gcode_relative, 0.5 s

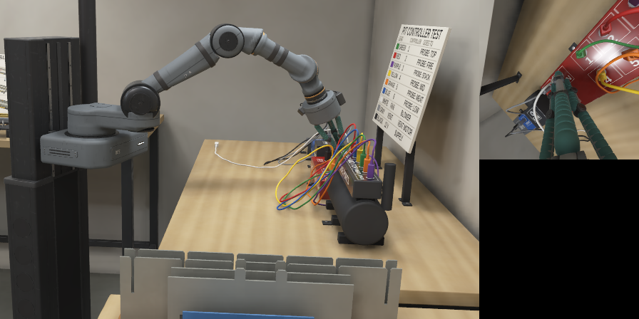R 730 322 947, 38 34 -86, 24 -93 -26, 16. Base. Camera 1033 -1457 1347, -33 92 -23, 94 34 3

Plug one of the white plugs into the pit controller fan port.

G91 G1 X-0.4 Y-0.1 Z-11.3 A0.0 B0.0 C0.0 S0.0
